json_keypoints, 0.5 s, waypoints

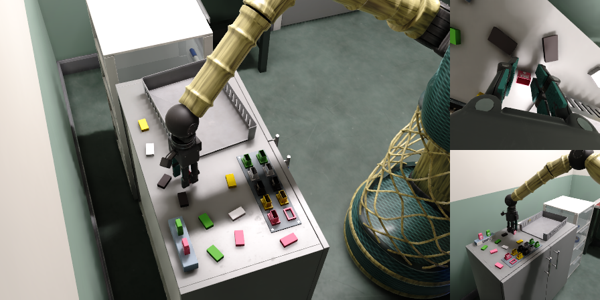R 890 -400 36, 1 0 -100, -10 -100 0, 36. Base. Camera 1398 350 1264, -41 -47 -78, -77 64 2
{"arm": {"points": [888.8, -400.2, 156.3, 892.3, -372.3, 36.3, 886.8, -428.2, 36.3]}, "base": [0.0, 0.0, 0.000]}

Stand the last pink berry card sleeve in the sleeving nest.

{"arm": {"points": [889.4, -400.3, 154.9, 892.4, -378.9, 34.9, 888.2, -421.8, 34.9]}}
